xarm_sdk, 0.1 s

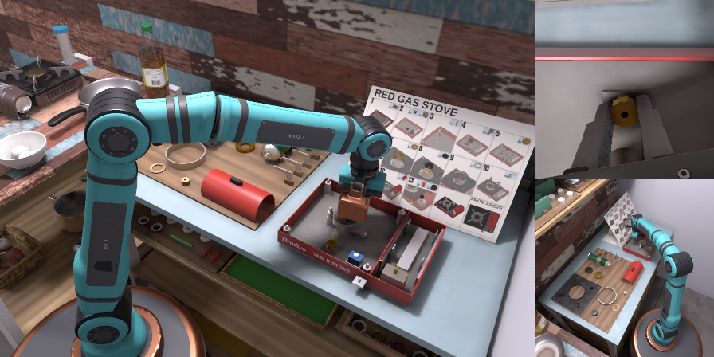R 651 -376 34, 0 0 -100, 40 -92 0, 23. Camera -112 -799 830, 55 54 -64, 70 -71 0
arm.set_servo_cartesian([651.0, -375.6, 34.0, 179.9, 0.0, 23.5])
arm.set_gripper_position(181)

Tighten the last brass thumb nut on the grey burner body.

arm.set_servo_cartesian([651.4, -375.9, 33.6, 179.9, 0.1, -2.0])
arm.set_gripper_position(152)
